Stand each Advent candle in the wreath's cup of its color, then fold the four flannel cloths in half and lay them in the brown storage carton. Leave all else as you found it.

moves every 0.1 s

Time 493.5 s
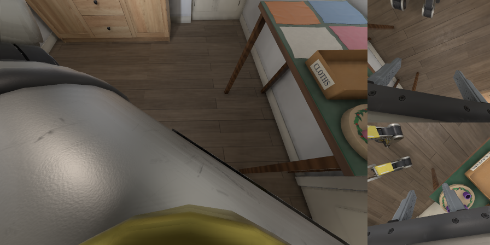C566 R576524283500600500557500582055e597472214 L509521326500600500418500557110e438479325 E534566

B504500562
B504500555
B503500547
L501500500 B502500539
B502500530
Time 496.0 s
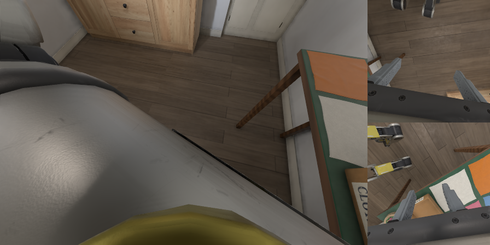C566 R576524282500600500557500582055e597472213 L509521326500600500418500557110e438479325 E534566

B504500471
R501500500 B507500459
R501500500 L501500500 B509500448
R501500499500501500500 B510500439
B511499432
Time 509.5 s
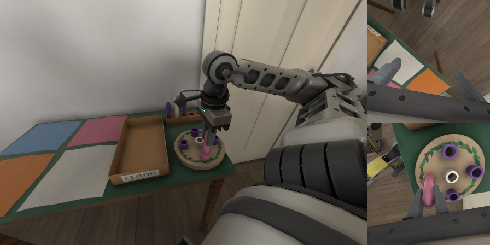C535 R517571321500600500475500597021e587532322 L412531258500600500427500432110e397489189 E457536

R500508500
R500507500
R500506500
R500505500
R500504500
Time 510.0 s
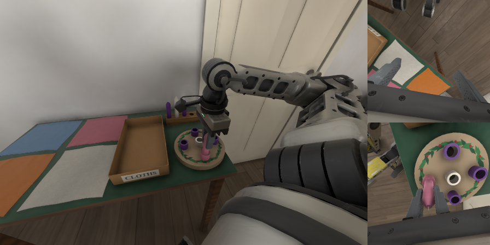C535 R517574321500600500475500597021e588533322 L412532258500600500427500432110e397489189 E457536

R500505500
hold
hold
R500506500
hold
R500508500
hold
R501509500
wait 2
R500505500
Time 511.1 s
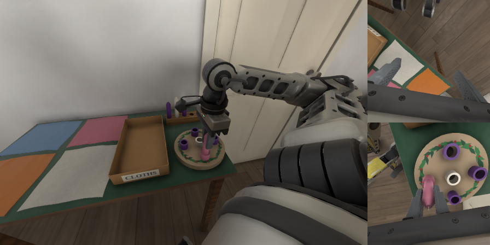C535 R517574321500600501475499597021e588533322 L412532258500600500427500432110e397489189 E457536

R501501500499500499525
R501500500
hold
hold
hold
R500499500
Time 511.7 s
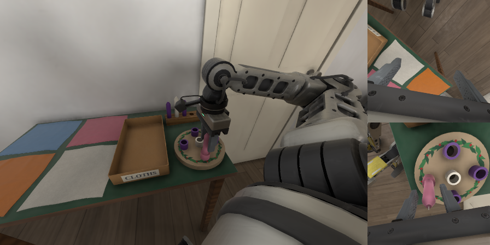C535 R517574321501600500475500597046e588533322 L412531258500600500427500432110e397489189 E457536

R500498500
hold
hold
hold
R499493500
R499484500
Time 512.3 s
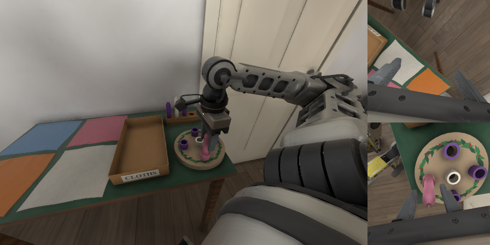C535 R517572321501600500475500597046e587532322 L412531258500600500427500432110e397489189 E457536

R500474500
R500467501
R500462507
R500463515500500500500
R501474527
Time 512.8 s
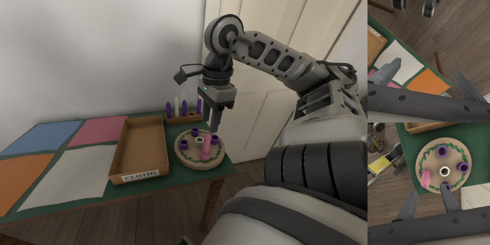C535 R517555324500600500475500597046e584526325 L412531258500600500427500432110e397489189 E457536

R501487538
R501497545
R501501546
R501502546
R501502546e492491504
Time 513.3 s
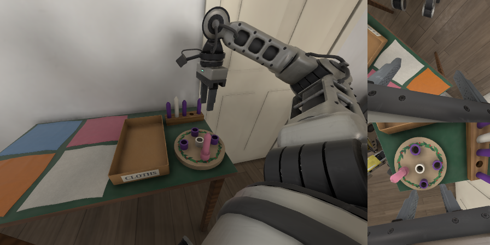C535 R517551347500600499475501597046e581524327 L412531258500600500427500432110e397489189 E457536

R501502547
R501501547
R501502547
R501502547
R501502546
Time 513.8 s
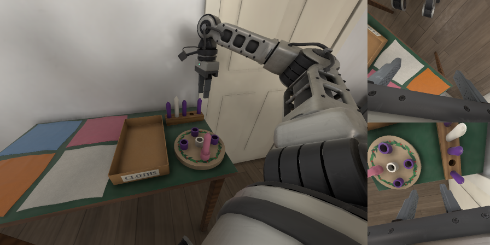C535 R518551371500600499475501597046e573519331 L412531258500600500427500432110e397489189 E457536

R501504546
R501513542
R501523536
R501534523
R500541511
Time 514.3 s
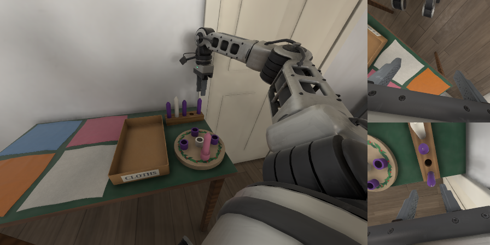C535 R518560391500600499475501597046e562518335 L412531258500600500427500432110e397489189 E457536

R500541504
R500535501501500500497e505509500
R500525500e504505499
R500516500e503504499
R500509500e501502500
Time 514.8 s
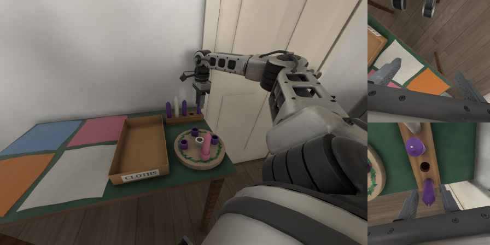C535 R518577392501600500475500597043e564523336 L412531258500600500427500432110e397489189 E457536

hold
hold
hold
R500500500500500500494
hold
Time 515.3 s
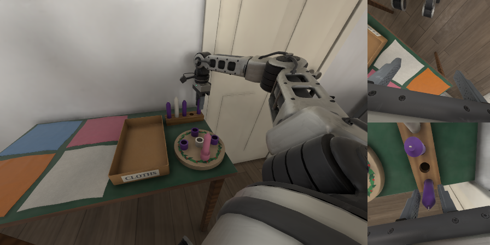C535 R518578392500600500475500597037e564523336 L412532258500600500427500432110e397489189 E457536

R500500500500500500494
hold
R500500500500500500494
hold
R500500500500500500494
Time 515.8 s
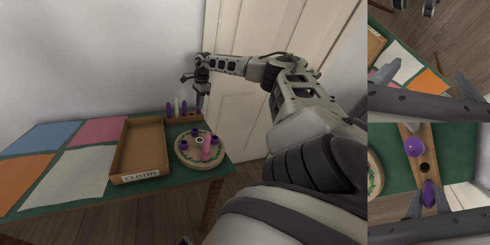C535 R518578392500600500475500597021e564523336 L412532258500600500427500432110e397489189 E457536

hold
R500500500500500500494
hold
R500500500500500500494
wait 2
R500492500
R500484500
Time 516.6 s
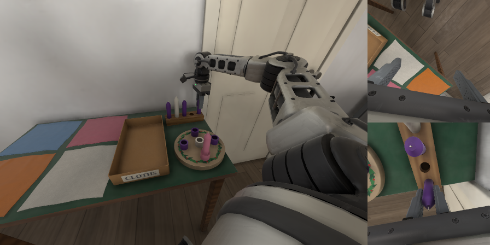C535 R519577392500600500475500597021e564523336 L412532258500600500427500432110e397489189 E457536

R500474500
R500468499
R501462494
R503463487
R505475475
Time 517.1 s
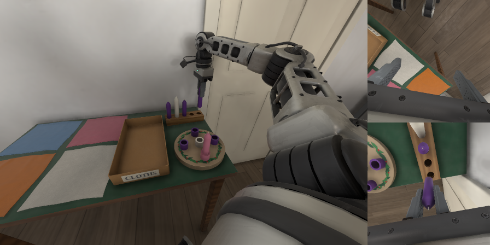C535 R519559389500600500475500597021e564518335 L412532258500600500427500432110e397489189 E457536

R507489464
R509497458
R509499456499500501500
R509500455
R509501455
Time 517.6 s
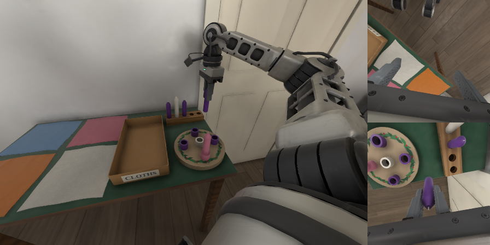C535 R523556367499600501475499597021e579525328 L412532258500600500427500432110e397489189 E457536

R508501456
R508501456
R508502456
R508506458
R506514469
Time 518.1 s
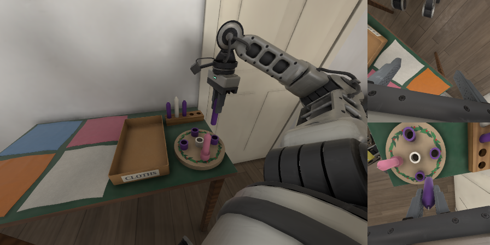C535 R528557344499600501475499597021e589533321 L412532258500600500427500432110e397489189 E457536

R504522481
R502522490
R501515496e502508496
R500508499e500505499
Re499501500
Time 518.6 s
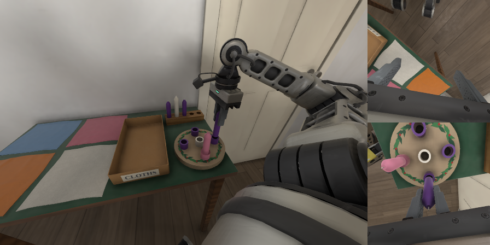C535 R529565339500600500475500597021e592538317 L412531258500600500427500432110e397489189 E457536

hold
hold
R499502501
R499503501500500499500
R500505501
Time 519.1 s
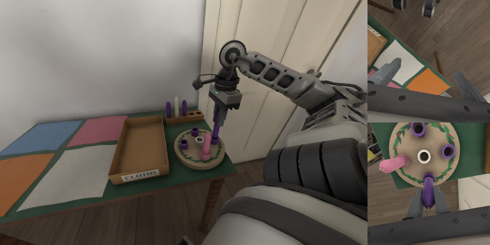C535 R529566339500600500475500597021e592537318 L412531258500600500427500432110e397489189 E457536

R500507500
R500509500
R500510500
R500510500
R500510500
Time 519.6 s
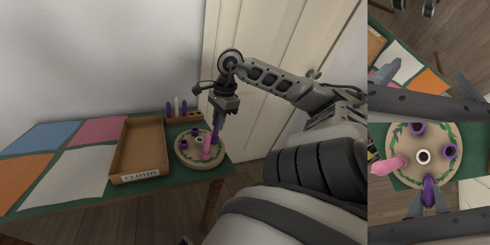C535 R529571339500600500475500597021e593539317 L412531258500600500427500432110e397489189 E457536

R500509500
R500507500
R500505500
R500503500
R500503500
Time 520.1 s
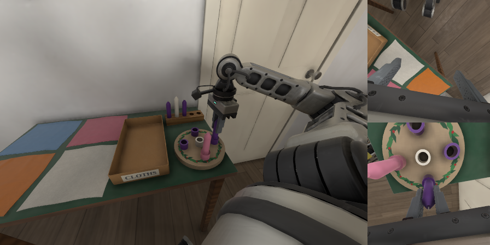C535 R529574339500600500475500597021e594539316 L412531258500600500427500432110e397489189 E457536

hold
hold
R500502500
R500500500500500500525
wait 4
R500499500
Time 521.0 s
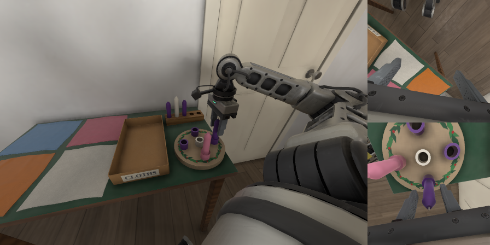C535 R529574339500600500475500597046e593539316 L412531258500600500427500432110e397489189 E457536

R500498500
hold
hold
hold
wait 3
Re502495499
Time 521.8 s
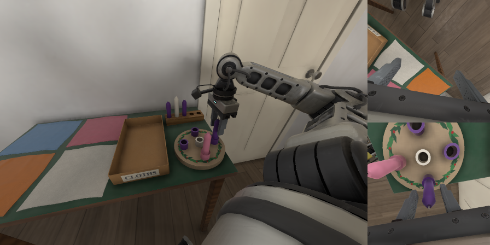C535 R529573339500600500475500597046e593539316 L412531258500600500427500432110e397489189 E457536

hold
Re502493498 Le500499500
hold
Re501494499 Le501500500
hold
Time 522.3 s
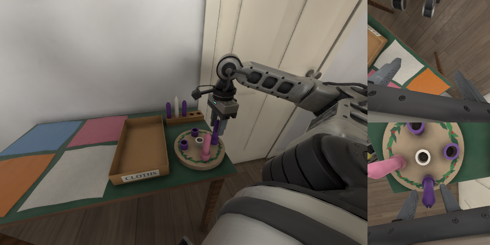C535 R529574339501600500475500597046e594536315 L412532258500600500427500432110e397489189 E457536

Re501493499 Le501500500
hold
Re501493498 Le500500499
hold
Re501493498 Le500500499
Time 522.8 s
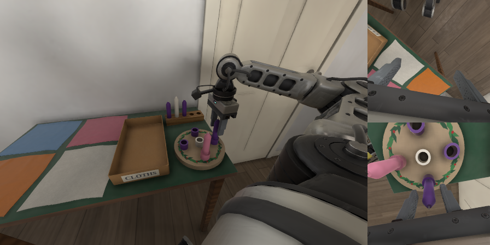C535 R529573339500600500475500597046e595533315 L412531258500600500427500432110e397489189 E457536

hold
Re500493498
Re501491497
Re501489497
hold
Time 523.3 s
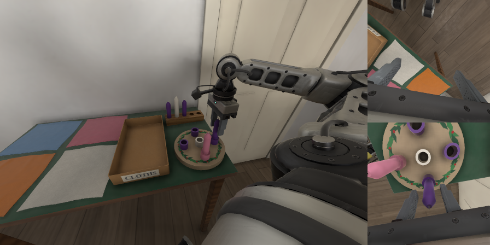C535 R529573339501600500475500597046e595529314 L412532258500600500427500432110e397489189 E457536

Re500491498
Re500486497
Re501485496
Re500484496
Re499483496
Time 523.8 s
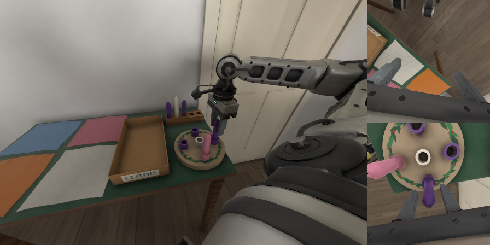C535 R529573339501600500475500597046e595522312 L412531258500600500427500432110e397489189 E457536

Re498479495
Re498475493
R500499500e496474493
R499493500e497482495
R500485500
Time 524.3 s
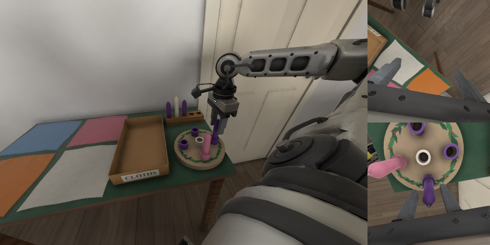C535 R529571339501600500475500597046e594511309 L412531258500600500427500432110e397489189 E457536

R500476500
R500469500
R499464501
R497462504e495498506
R490468513e487494513
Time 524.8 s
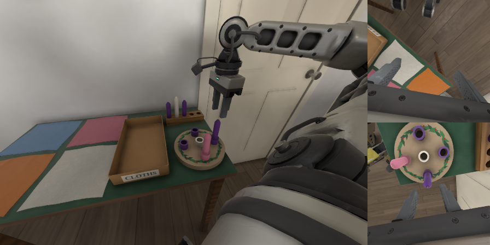C535 R527553341500600501475500597046e593509309 L412531258500600500427500432110e397489189 E457536

R481477522
R475488528499500501500
R473495531500500501500
R472499532
R472500533
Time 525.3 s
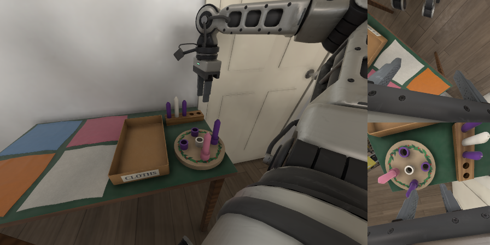C535 R514548356500600499475501597046e577497317 L412531258500600500427500432110e397489189 E457536

R472499533
R472499533
R472499533
R473499533
R473500533
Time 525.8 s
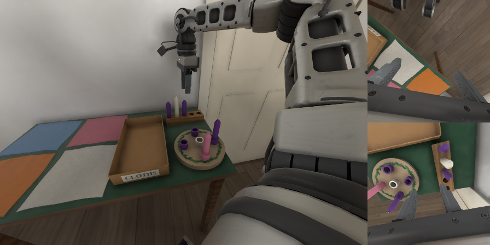C535 R499548373500600499475501597046e555491325 L412531258500600500427500432110e397489189 E457536

R474502532e460508515
R477513527e467514515
R483525522
R491534514
R497538505
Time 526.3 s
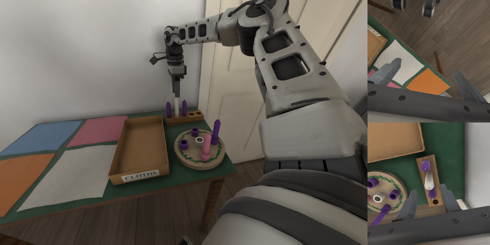C535 R489557384500600500475500597046e539498332 L412532258500600500427500432110e397489189 E457536

R501537501
R501531500500500500497
R500522500500500500497
R500515500
R501507500
